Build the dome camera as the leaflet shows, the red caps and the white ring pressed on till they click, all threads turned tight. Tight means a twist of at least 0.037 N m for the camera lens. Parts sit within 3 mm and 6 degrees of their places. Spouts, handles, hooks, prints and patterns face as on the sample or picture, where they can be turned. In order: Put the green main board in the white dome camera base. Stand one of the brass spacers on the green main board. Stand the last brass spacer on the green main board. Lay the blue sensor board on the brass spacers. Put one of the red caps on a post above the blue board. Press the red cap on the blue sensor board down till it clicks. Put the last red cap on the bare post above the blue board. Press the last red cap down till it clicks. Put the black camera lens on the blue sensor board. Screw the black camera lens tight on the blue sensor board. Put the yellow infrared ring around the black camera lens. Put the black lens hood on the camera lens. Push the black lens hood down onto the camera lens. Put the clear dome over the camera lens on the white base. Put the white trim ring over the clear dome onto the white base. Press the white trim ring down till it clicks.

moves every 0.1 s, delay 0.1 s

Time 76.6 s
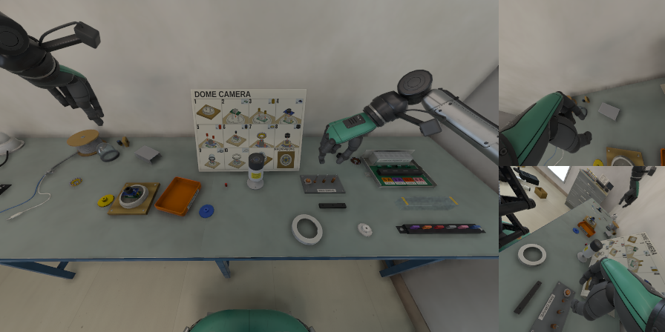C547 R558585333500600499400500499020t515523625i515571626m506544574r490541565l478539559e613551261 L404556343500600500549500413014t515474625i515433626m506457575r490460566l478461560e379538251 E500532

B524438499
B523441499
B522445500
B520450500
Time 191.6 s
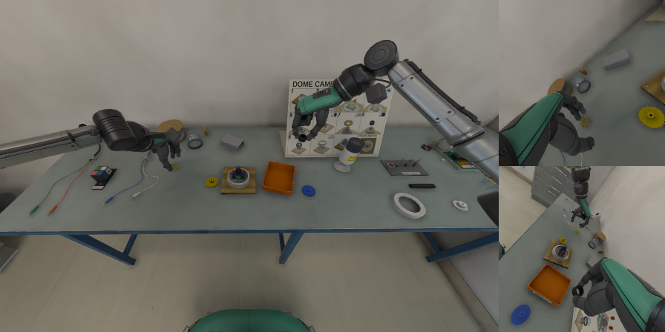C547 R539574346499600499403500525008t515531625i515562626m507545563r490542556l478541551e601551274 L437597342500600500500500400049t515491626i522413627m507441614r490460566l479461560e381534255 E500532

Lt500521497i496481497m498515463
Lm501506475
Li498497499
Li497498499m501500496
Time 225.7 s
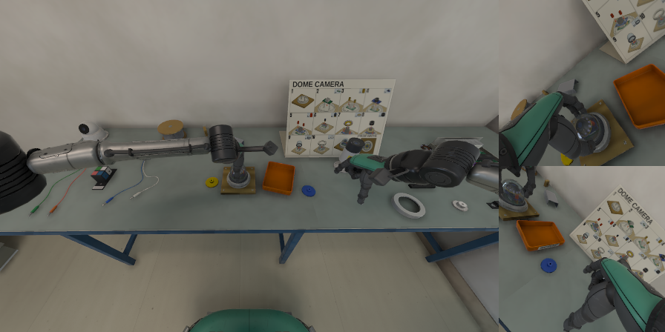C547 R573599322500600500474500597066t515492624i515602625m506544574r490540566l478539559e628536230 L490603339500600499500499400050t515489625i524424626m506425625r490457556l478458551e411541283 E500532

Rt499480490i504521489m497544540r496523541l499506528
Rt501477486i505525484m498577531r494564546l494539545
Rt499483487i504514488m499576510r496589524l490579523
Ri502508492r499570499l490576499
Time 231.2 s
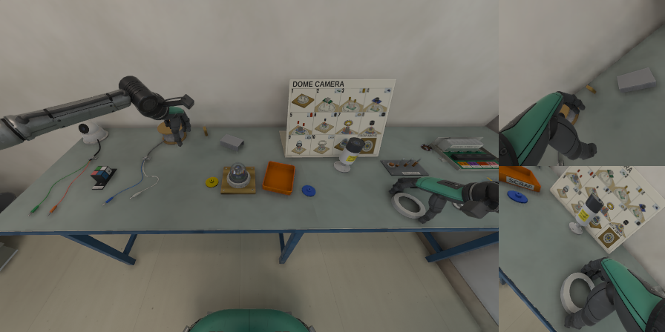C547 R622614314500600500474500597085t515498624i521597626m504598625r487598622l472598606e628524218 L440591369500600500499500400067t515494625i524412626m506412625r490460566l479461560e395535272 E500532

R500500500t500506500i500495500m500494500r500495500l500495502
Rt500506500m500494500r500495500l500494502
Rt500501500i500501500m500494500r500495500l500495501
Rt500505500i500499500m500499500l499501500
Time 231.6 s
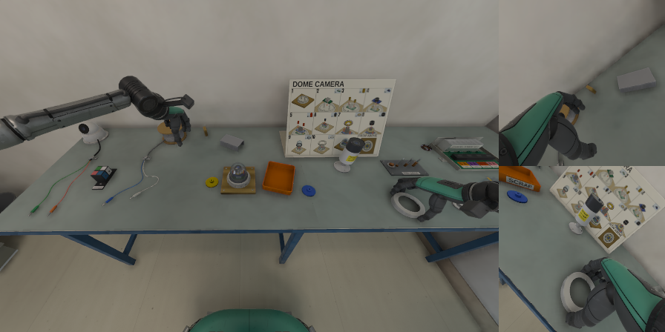C547 R622614314500600500474500597078t515501624i521593625m504594625r487591622l473587610e628524218 L440591369500600500500500400067t515494625i524412626m506412625r490460566l479461560e395535272 E500532

Rt500510501i500496501m500499501
hold
Rt500510501m500497501r500499500
Ri499495500m500496500
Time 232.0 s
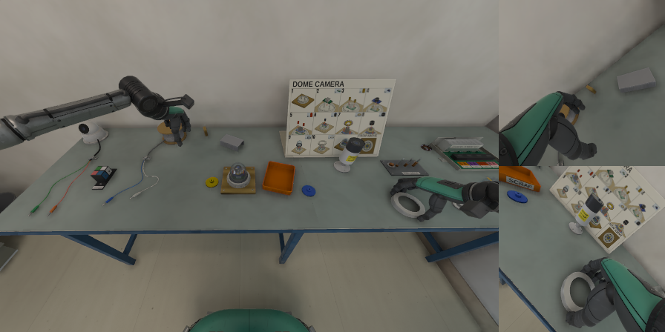C547 R622614314500600500474500597077t515502624i521594626m504595625r487589622l472590609e629524218 L440591369500600500500500400067t515494625i524412626m506412625r490460566l479461560e395535273 E500532

R500499500
R500492500
R498482500
R488473502500501500500
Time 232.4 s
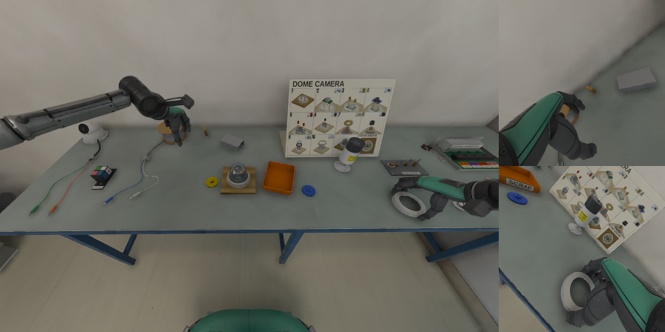C547 R622610314500600500475500597077t515502624i521593625m504594625r487589622l472590609e628522217 L440591369500600500499500400067t515494625i524412626m506412625r490460566l479461560e395535272 E500532

R476469504
R464474506500502500500
R455482508500503501500
R451489509500503501500
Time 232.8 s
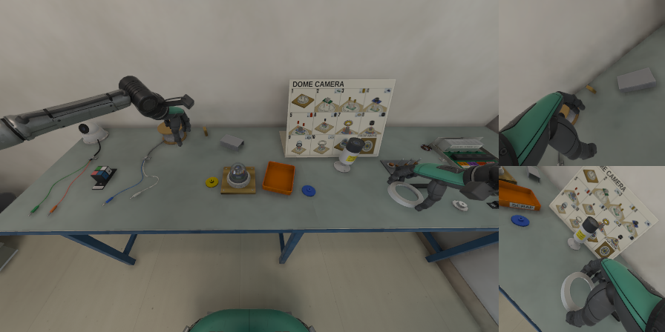C547 R607600316500600500477500597077t515502624i521593625m504594625r487589622l472590609e628519217 L440591369500600500500500400067t515494625i524412626m506412625r490460566l479461560e395535272 E500532

R449492510
R449493510500502500500
R449493509500503500500
R450493509501504501500
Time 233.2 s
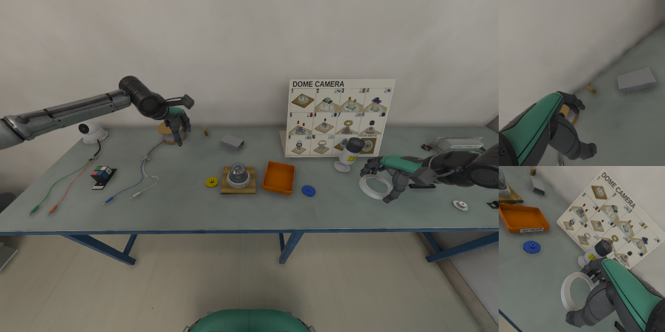C547 R585597320500600500481500598077t515502624i521593625m504594625r487589622l472590609e629527224 L440591369500600500500500400067t515494625i524412626m506412625r490460566l479461560e395535272 E500532

R450493510501504501500
R450493510500503500500
R449493509500503500500t499509500i500496501e487541538
R449493509500503500500e482537541
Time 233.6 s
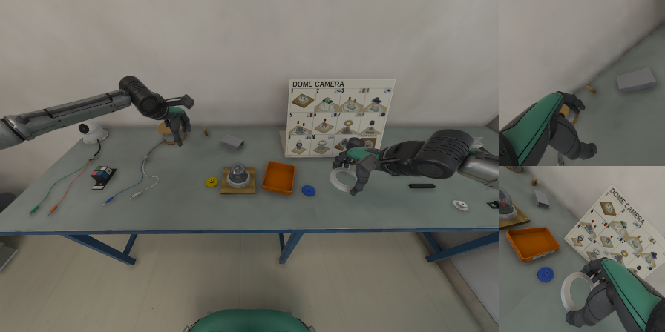C547 R564594324500600500486500599077t515502624i521593625m504594625r487589622l472590609e626545237 L440591369500600500500500400067t515494625i524412626m506412625r490460566l479461560e395535272 E500532

R449493509500503500500
R450494509500503500500
R450494509500503500500
R449494509500503500500
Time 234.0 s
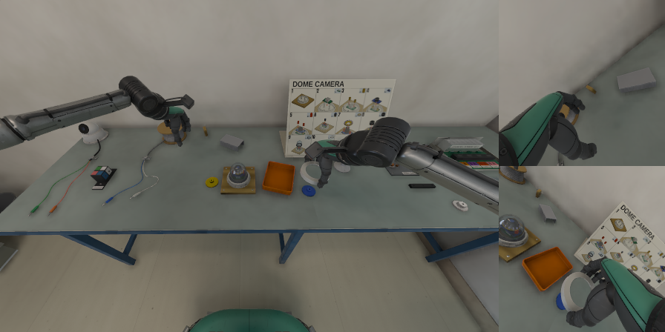C547 R542591328500600500491500600077t515502624i521594626m504594625r487589622l472590609e613559256 L440591369500600500500500400067t515494625i524412626m506412625r490460566l479461560e395535272 E500532

R449494509500503500500
R449493509500503500500e459510538
R449493509501503500500
R450493509501502500500
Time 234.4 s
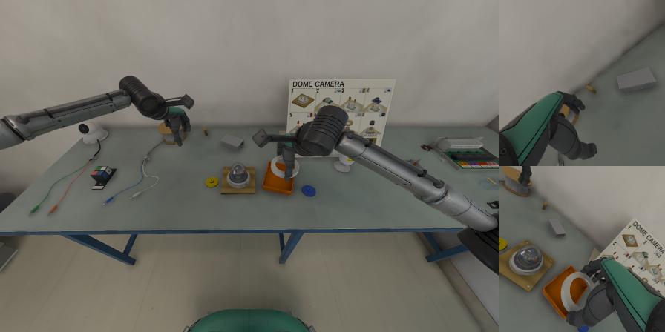C547 R520589332500600500496500600077t515502624i521594626m504594625r487589622l472590609e595564272 L440591369500600500500500400067t515494625i524412626m506412625r490460566l479461560e395535272 E500532

R450494509500502500500
R449496509500502500500
R450500509500502501500
R459510507501502501500e464499512
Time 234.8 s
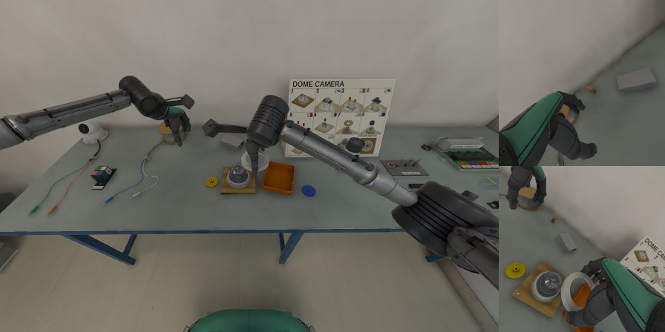C547 R498587336500600499499501600077t515502624i521594626m504594625r487589622l472590609e574565282 L440591369500600500500500400067t515494625i524412626m506412625r490460566l479461560e395535272 E500532

R470520505
R485522503501501500500
R495519501
R501510500
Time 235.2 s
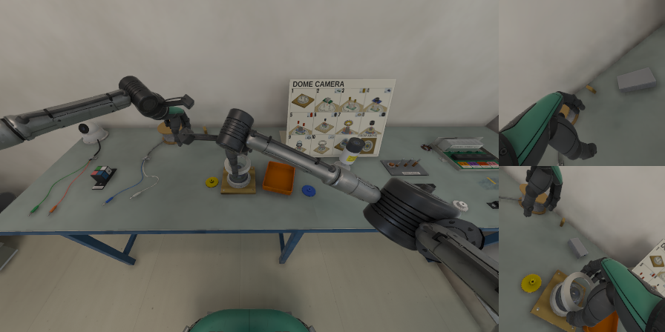C547 R490596338500600500501500600077t515502624i521594626m504594625r487589622l472590609e567567283 L440591369500600500499500400067t515494625i524412626m506412625r490460566l479461560e395535272 E500532

R501503499
hold
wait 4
R500501500
R500503500
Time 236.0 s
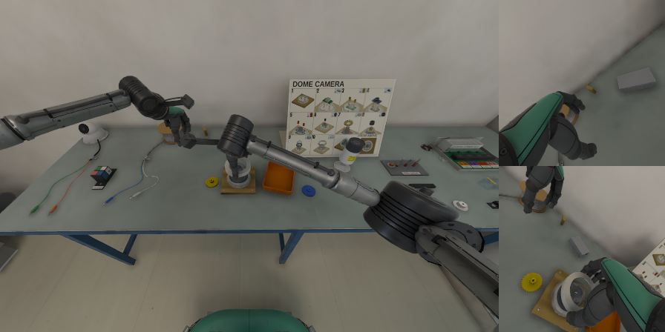C547 R490597338500600501501499600077t515502624i521594626m504594625r487589622l472590609e568567283 L440591369500600500500500400067t515494625i524412626m506412625r490460566l479461560e395535272 E500532

R500505500
R500505500
R500504500501500500500
R500503500
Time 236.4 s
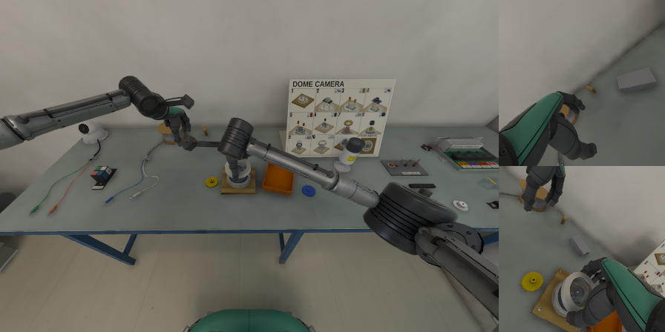C547 R490599338500600501501499600077t515502624i521594626m504594625r487589622l472590609e568568282 L440591369500600500500500400067t515494625i524412626m506412625r490460566l479461560e395535272 E500532

R500502499
R500502499
hold
R500502500
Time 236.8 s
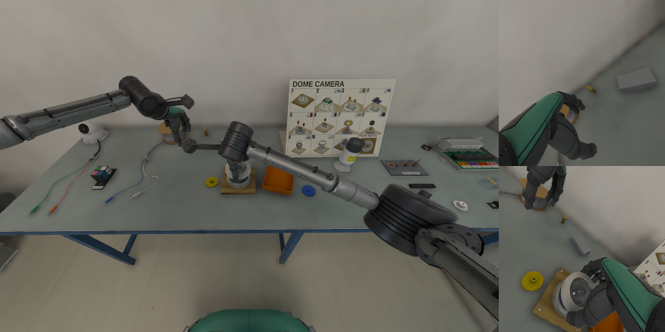C547 R490600338500600501501499600077t515502624i521594626m504594625r487589622l472590609e568569282 L440591369500600500500500400067t515494625i524412626m506412625r490460566l479461560e395535272 E500532

R500503500
R500504500
R500504500
R500505500
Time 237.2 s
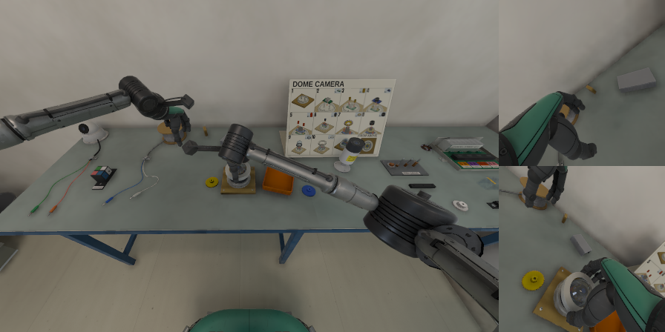C547 R490602338500600501501499600077t515502624i521594626m504594625r487589622l472590609e568569281 L440591369500600500500500400067t515494625i524412626m506412625r490460566l479461560e395535272 E500532

R500505500
R500505500t501509501
R500504499
R500504499
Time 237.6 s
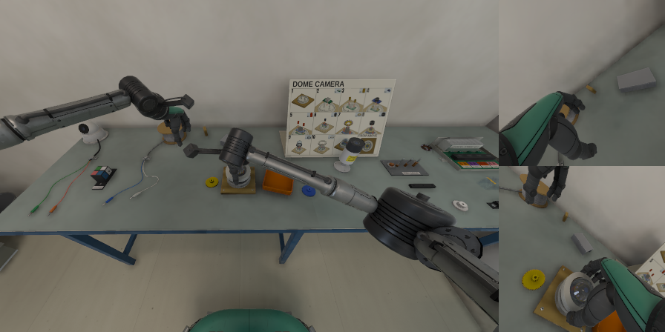C547 R490604338500600501501499600077t515502624i521594626m504594625r487589622l472590609e568570281 L440591369500600500500500400067t515494625i524412626m506412625r490460566l479461560e395535272 E500532

R500505500
R500505500
R500505499
R500505499
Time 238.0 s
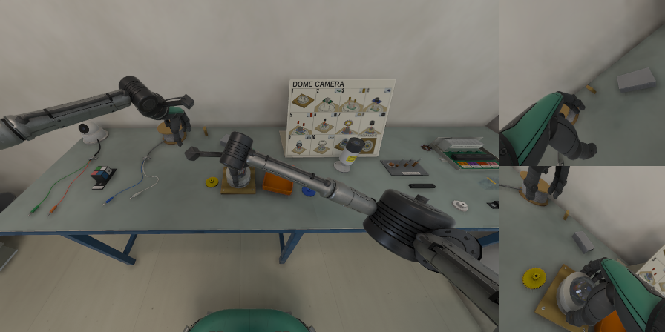C547 R490606338500600501501499600077t516502625i521594626m504594625r487589622l472590609e568571280 L440591369500600500500500400067t515494625i524412626m506412625r490460566l479461560e395535272 E500532

R500505500
R500504500
R500504500
R500504500
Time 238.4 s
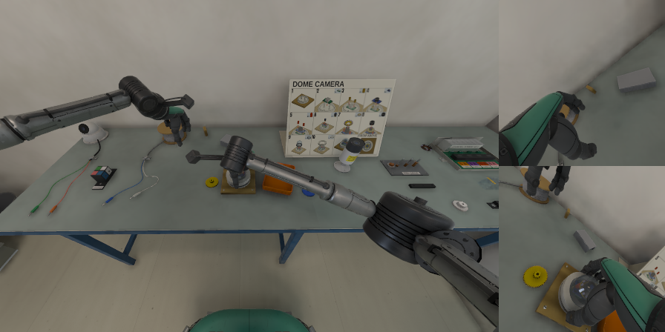C547 R490608338500600501501499600077t516502625i521594626m504594625r487589622l472590609e568572280 L440591369500600500500500400067t515494625i524412626m506412625r490460566l479461560e395535272 E500532

R500503500t499509500
R500502500
R500502500
R500503500
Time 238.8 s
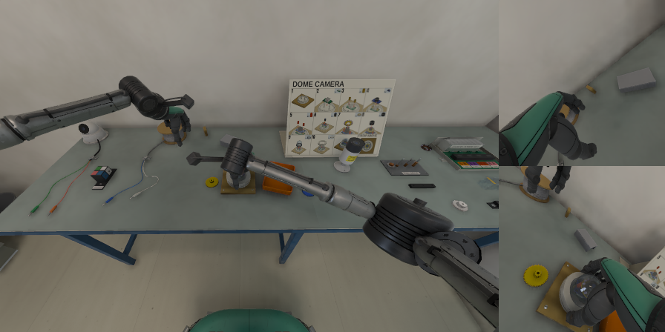C547 R490610338500600501501499600077t515502624i521593626m504594625r487589622l472590609e568572280 L440591369500600500500500400067t515494625i524412626m506412625r490460566l479461560e395535273 E500532

R500500500
hold
hold
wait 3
R500499500t500507500i500497500m501498500
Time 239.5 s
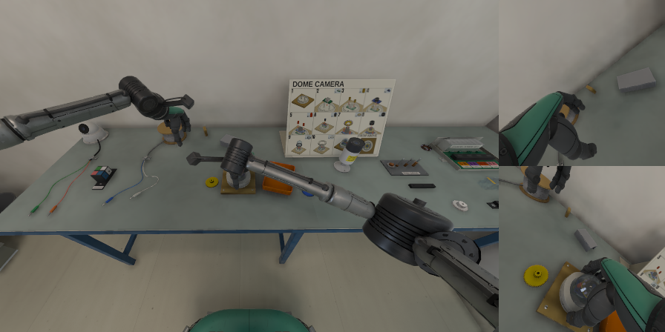C547 R490609338500600501501499600077t515502624i521593626m504594625r487589622l472590609e568572280 L440591369500600500499500400067t515494625i524412626m506412625r490460566l479461560e395535272 E500532

R500498500t500502500i500499500m500499500
R501495500t500499500i500501500m500501500r500501500
R501492500499500500500t500499500i500501500m500501500r500502500l500501499
R501490500t500498500i500502500m500502500r500503500l500502499
R501490500499500500500t500498500i500503500m500503500r500503500l500503499
